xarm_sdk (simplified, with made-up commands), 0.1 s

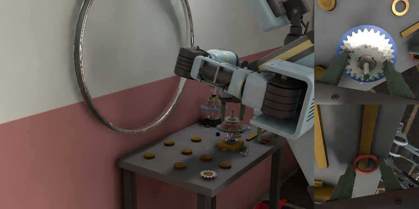R 314 -233 22, -8 23 -97, -93 -36 0, 42. L 410 -115 126, 9 -5 -100, -71 -70 -3, 64. Base. Camera -355 1330 620, 60 -76 -26, -79 -62 -1
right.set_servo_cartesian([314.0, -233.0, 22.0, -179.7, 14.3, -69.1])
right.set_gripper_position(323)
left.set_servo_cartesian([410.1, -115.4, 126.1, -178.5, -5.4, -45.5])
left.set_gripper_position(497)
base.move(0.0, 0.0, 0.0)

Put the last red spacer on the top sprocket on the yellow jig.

right.set_servo_cartesian([314.2, -233.1, 21.9, -179.8, 14.3, -69.1])
right.set_gripper_position(230)
left.set_servo_cartesian([411.6, -115.6, 123.2, -179.1, -3.0, -45.4])
left.set_gripper_position(400)
base.move(0.1, -0.1, 0.0)
